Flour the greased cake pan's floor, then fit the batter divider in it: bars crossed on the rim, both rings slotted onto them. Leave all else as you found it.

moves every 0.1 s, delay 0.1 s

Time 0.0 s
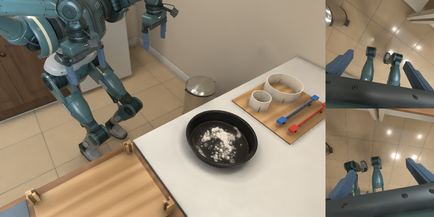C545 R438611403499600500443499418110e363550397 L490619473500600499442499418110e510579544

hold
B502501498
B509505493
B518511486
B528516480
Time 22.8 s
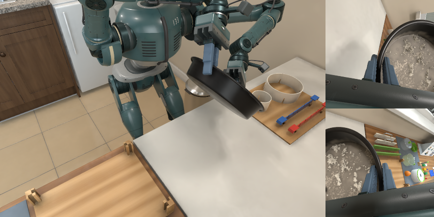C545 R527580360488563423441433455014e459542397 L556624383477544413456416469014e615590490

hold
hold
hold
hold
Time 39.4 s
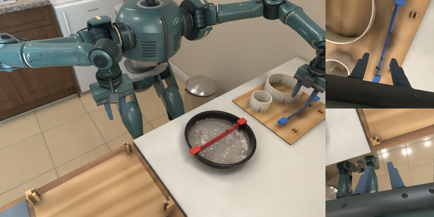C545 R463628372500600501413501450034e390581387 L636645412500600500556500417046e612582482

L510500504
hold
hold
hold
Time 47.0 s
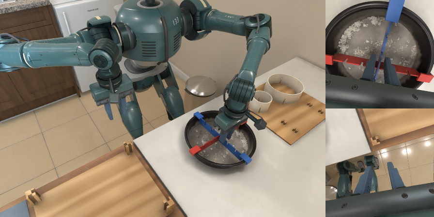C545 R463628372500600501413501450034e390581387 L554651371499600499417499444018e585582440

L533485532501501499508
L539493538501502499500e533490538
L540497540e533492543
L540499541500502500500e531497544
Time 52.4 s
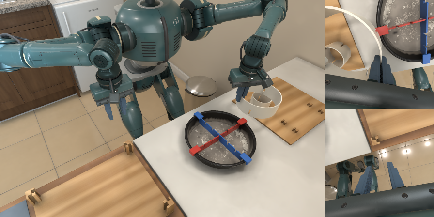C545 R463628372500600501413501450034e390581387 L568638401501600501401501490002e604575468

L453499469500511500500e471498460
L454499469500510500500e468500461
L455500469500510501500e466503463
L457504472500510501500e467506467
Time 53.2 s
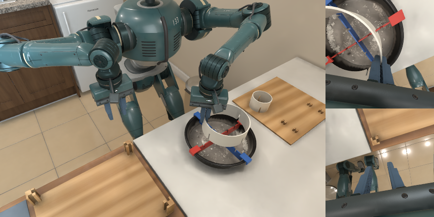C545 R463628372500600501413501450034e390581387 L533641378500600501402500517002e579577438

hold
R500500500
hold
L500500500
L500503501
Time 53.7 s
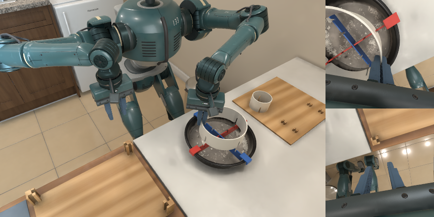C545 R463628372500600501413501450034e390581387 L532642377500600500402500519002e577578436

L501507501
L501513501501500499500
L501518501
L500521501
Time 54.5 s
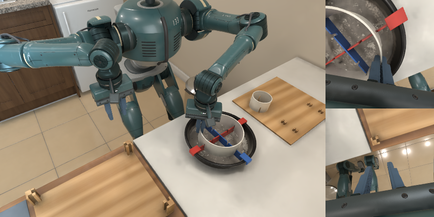C545 R463628372500600501413501450034e390582387 L532654378501600501402501519002e577584435

L500508500
L500504500
L500501500
hold
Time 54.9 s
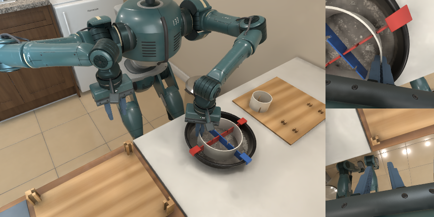C545 R463628372500600501413501450034e390581387 L532658378501600501402501519002e577586434

hold
L500501500500500500516
hold
hold
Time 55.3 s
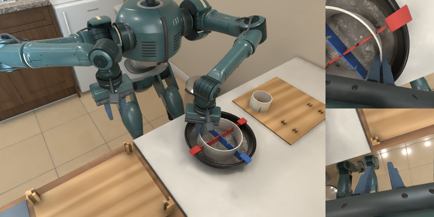C545 R463628372500600501413501450034e390582387 L532658378501600500402501519012e577586434

hold
L500494500
L500485500
L505476503500499500500
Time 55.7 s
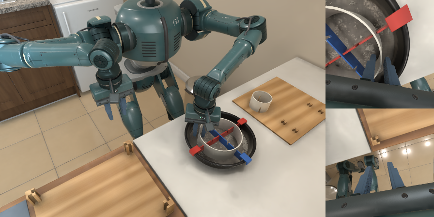C545 R463628372500600501413501450034e390582387 L532658378501600501402501519018e577585434

L513471508500497500500
L524474516500493500500e521481520
L536483524500490500500e530484528
L545492529500487500540e536490534
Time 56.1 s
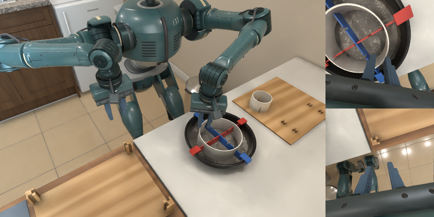C545 R463628372500600501413501450034e390581387 L537647381501600501401501514018e582579439

L548497530500486500540e536494538
L548499530500486500540e533496539
L548500531500486500540e531500541
L548500531500487500540e528502542
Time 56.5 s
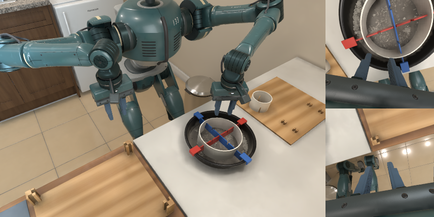C545 R463628372500600501413501450034e390581387 L559645395500600500400500492046e600576460

L548501531501487500540e524503542
L548501531501486500540e521503543
L548501531500486499533
L547500531500486499500
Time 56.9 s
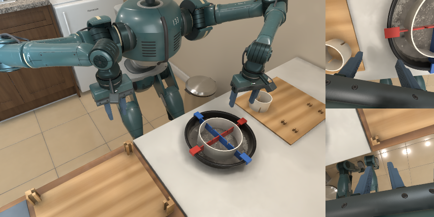C545 R463628372500600501413501450034e390581387 L579645408500600500404500472082e610578478

L547500531500486500500
L543500527500488500500
L533501521501491500500
L521500513501494500500e502502517
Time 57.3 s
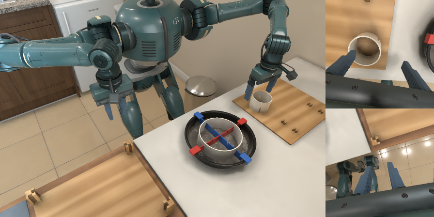C545 R463628372500600501413501450034e390581387 L596645419500600499410500456101e613581492

L509500506e500498507
hold
hold
hold
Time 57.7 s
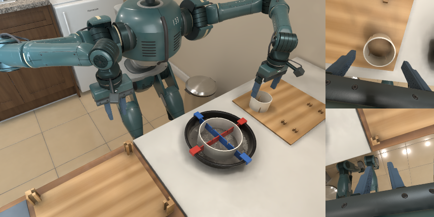C545 R463628372500600501413501450034e390581387 L601645423500600500412500452101e614582496

hold
L501508499
L502517499
L502524499
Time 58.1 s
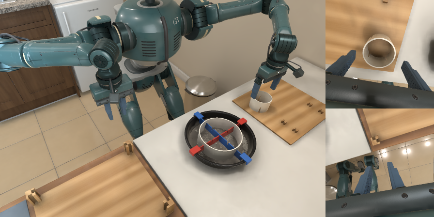C545 R463628372500600501413501450034e390581387 L601647422500600500412500452101e614582496

L501524499
L500519500
L500513500
L500507500
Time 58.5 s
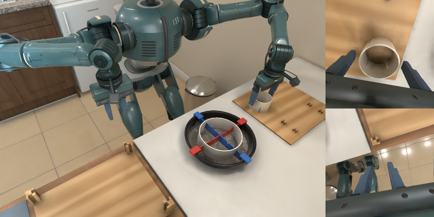C545 R463628372500600501413501450034e390581387 L601657422500600500412500452101e615586494

hold
hold
L500499500500500499472
hold
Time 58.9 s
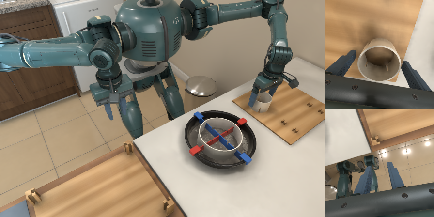C545 R463628372500600501413501450034e390581387 L602657422500600500412500452101e615586494

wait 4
L500500500500500500493
L500500500500500500504
hold
hold
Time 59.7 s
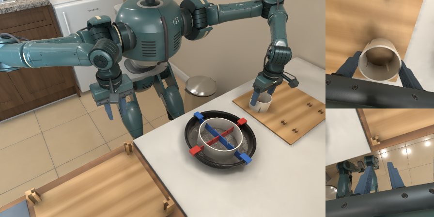C545 R463628372500600501413501450034e390581387 L602657422501600500412501452078e615586494

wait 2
L500493500
L500484500
L499470500
L498461499e496484503
L491463492500496501500
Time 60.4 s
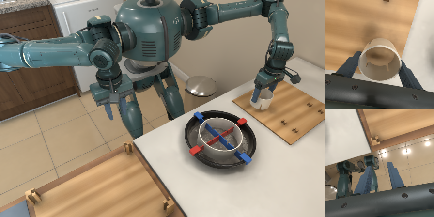C545 R463628372500600501413501450034e390581387 L601651422501600500412501452078e614584495

L482473484500491500500
L473486475500486500500
L467495470500483500500
L464499467500482500500
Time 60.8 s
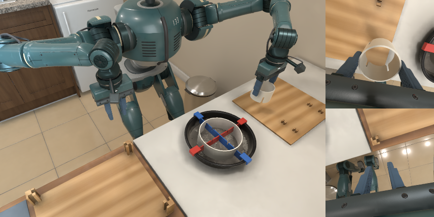C545 R463628372500600501413501450034e390581387 L595639416501600500419501442078e612577489

L464499467500482500500e484488460
L464499468500482500500e481488461
L463499468500482500500e479491462
L464499468499482500500e478494463
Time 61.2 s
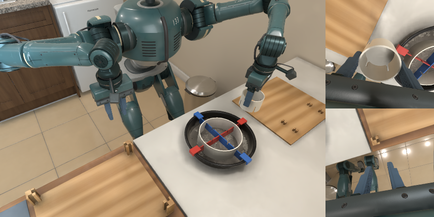C545 R463628372500600501413501450034e390581387 L578638401501600501439501420078e603572467

L464499468499482500500e476495464
L464499468500482500500e473496465
L464500468500482500500
L465502469500484500500
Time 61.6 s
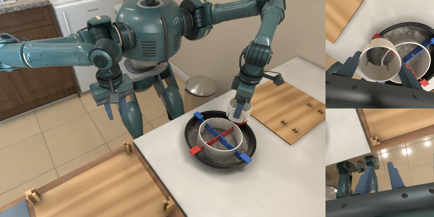C545 R463628372500600501413501450034e390581387 L565638389500600501459501409078e595571456

L468506472499486500500
L475508478499490500500
L483506484499493500500
L491503491
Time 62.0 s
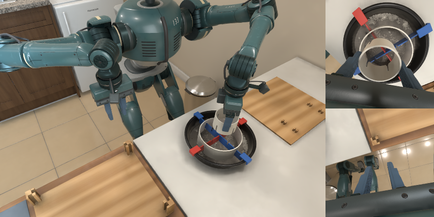C545 R463628372500600501413501450034e390581387 L552640377500600501479501402078e583572443

hold
L500500500
hold
L500501500
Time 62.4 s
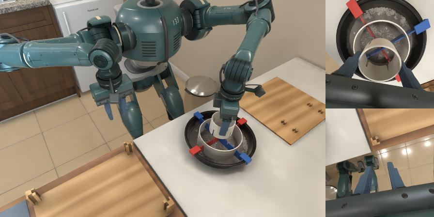C545 R463628372500600501413501450034e390581387 L549641375500600501482501402078e581573441

L501505499
L501510498
L501516498
L501520498501500501500
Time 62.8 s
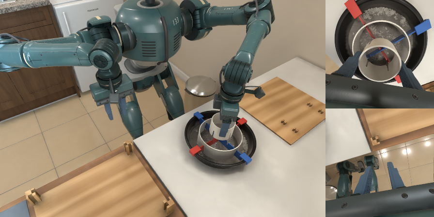C545 R463628372500600501413501450034e390581387 L549643374500600501482501402078e581574441

L501522499
L501522500500500500500e500507497
L500521500
L500518500
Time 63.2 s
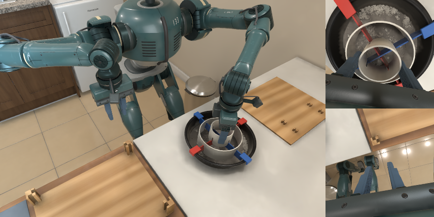C545 R463628372500600501413501450034e390581387 L550653374500600501482501402078e581579439

L500514500
L500508500
L500503500
L500501500
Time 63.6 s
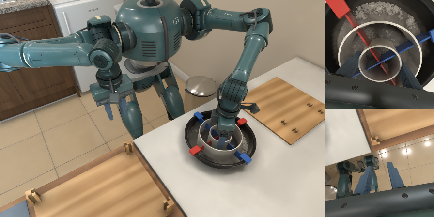C545 R463628372500600501413501450034e390581387 L550658374500600501482501402078e581581438

hold
hold
L500501500500500500514
hold
